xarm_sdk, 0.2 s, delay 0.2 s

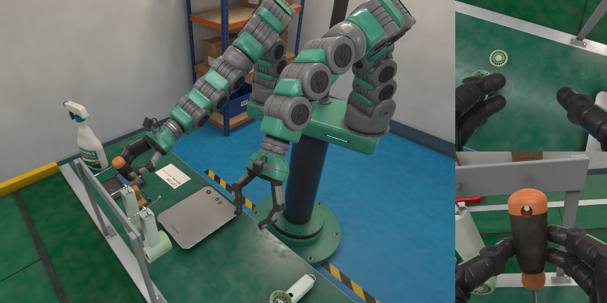R 851 -224 242, 91 -21 -36, -23 -97 -2, 25, tips 0 -22 145, 12 21 146, -12 20 146. L 805 126 241, 57 1 -82, 1 -100 0, 47, tips 0 33 145, 12 -32 147, -12 -32 147. Camera 1198 333 756, -66 -45 -61, -56 83 -1
right.set_servo_cartesian([850.8, -224.1, 241.7, -176.4, -69.1, -16.5])
right.set_gripper_position(167)
right.move_thumb(0.0, -21.6, 144.7)
right.move_index(11.5, 20.7, 146.3)
right.move_middle(-11.5, 19.8, 146.2)
left.set_servo_cartesian([805.4, 126.2, 241.5, -179.7, -35.0, 0.3])
left.set_gripper_position(319)
left.move_thumb(0.0, 32.7, 145.3)
left.move_index(11.5, -31.7, 146.9)
left.move_middle(-11.5, -31.8, 146.9)

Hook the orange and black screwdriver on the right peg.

right.set_servo_cartesian([861.8, -226.6, 238.8, -175.0, -77.6, -17.9])
right.set_gripper_position(69)
right.move_thumb(0.0, 5.8, 132.5)
right.move_index(11.5, -3.9, 135.6)
right.move_middle(-11.5, -4.8, 134.6)
left.set_servo_cartesian([805.4, 126.2, 241.4, -179.7, -35.0, 0.3])
left.set_gripper_position(317)
left.move_thumb(0.0, 32.2, 145.3)
left.move_index(11.5, -31.8, 146.8)
left.move_middle(-11.5, -31.9, 146.9)
